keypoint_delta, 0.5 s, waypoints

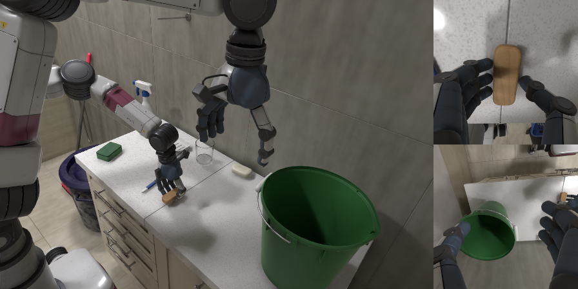R 50 284 434, 0 100 0, -74 0 67, 100, tips 0 -61 145, 23 56 147, 0 56 147, -23 56 147. L -114 724 763, 10 99 2, 74 -6 -67, 37, tips 0 29 145, 23 -26 147, 0 -26 147, -23 -26 147. Camera 763, 3 56 83, 100 -6 0

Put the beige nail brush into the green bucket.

R459586575479499519521499481t500513500i500485500m500485500r500485500 L487435508527497475473502526t500518501i500481500m500481500r500481500
